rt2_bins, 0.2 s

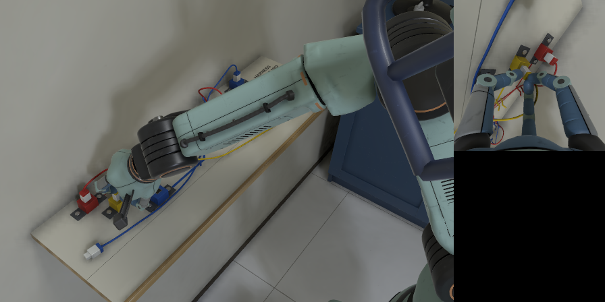R 554 184 56, 61 -6 -79, 79 -6 61, 6, tips 0 -22 146, 7 2 142, -4 1 141. Base. Camera 65 558 728, 39 -60 -70, -84 -55 0

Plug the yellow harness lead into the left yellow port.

0 128 128 128 128 128 128 181 128 126 128 151 141 136 101 145 139 128 128 128
